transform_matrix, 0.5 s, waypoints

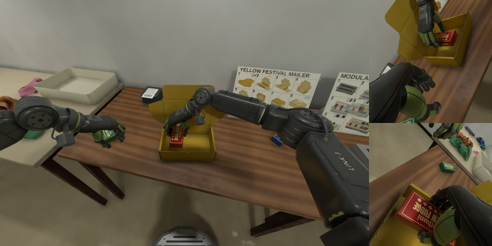R 506 35 113, -1 1 -100, 5 100 1, 52, tips 15 13 124, 21 80 125, 4 81 125, -13 81 121, -27 79 109. L 407 259 184, 1 0 -100, -71 71 0, 30, tips 14 -24 125, 21 -69 125, 4 -69 126, -13 -70 121, -27 -72 109. Base. Head 0 45. Camera 105 3 585, 71 0 -71, 0 -100 0
right matrix: -0.998 0.055 -0.007 0.506 0.054 0.998 0.006 0.035 0.008 0.006 -1.000 0.113; gripper: 0.052; thumb: 0.015 0.013 0.124; index: 0.021 0.080 0.125; middle: 0.004 0.081 0.125; ring: -0.013 0.081 0.121; little: -0.027 0.079 0.109
left matrix: -0.707 -0.707 0.007 0.407 -0.707 0.707 0.002 0.259 -0.006 -0.003 -1.000 0.184; gripper: 0.030; thumb: 0.014 -0.024 0.125; index: 0.021 -0.069 0.125; middle: 0.004 -0.069 0.126; ring: -0.013 -0.070 0.121; little: -0.027 -0.072 0.109
base: 0.000 0.000 0.000
head: -0.001 0.785

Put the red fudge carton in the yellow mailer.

right matrix: -0.997 0.077 -0.001 0.512 0.077 0.997 0.004 0.034 0.001 0.003 -1.000 0.040; gripper: 0.039; thumb: 0.014 0.028 0.122; index: 0.021 0.072 0.124; middle: 0.004 0.077 0.124; ring: -0.012 0.079 0.121; little: -0.028 0.078 0.109
left matrix: -0.708 -0.706 0.008 0.407 -0.706 0.708 0.004 0.259 -0.008 -0.003 -1.000 0.184; gripper: 0.031; thumb: 0.014 -0.024 0.124; index: 0.021 -0.070 0.125; middle: 0.004 -0.070 0.125; little: -0.028 -0.071 0.110
